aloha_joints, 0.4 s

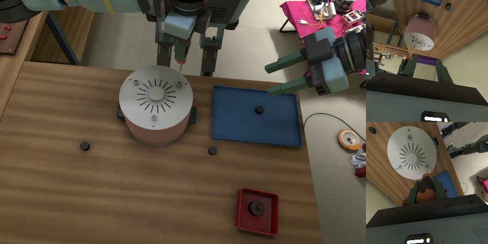R joints 121 18 -76 116 -75 101 -153, 347 -27 296, 0 0 -100, -96 29 0, 33. L joints 112 63 -73 117 123 -68 -37, 425 166 323, 1 -71 -71, 100 1 1, 46. Torso joints 444. Base. Camera 718 -32 730, -40 4 -92, -7 100 7
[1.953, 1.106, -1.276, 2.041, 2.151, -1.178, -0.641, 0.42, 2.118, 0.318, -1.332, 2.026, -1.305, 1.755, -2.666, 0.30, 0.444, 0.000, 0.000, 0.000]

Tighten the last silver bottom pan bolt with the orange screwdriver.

[1.953, 1.106, -1.276, 2.041, 2.151, -1.178, -0.641, 0.42, 2.109, 0.318, -1.336, 2.030, -1.315, 1.752, -2.682, 0.00, 0.444, 0.000, 0.000, 0.000]
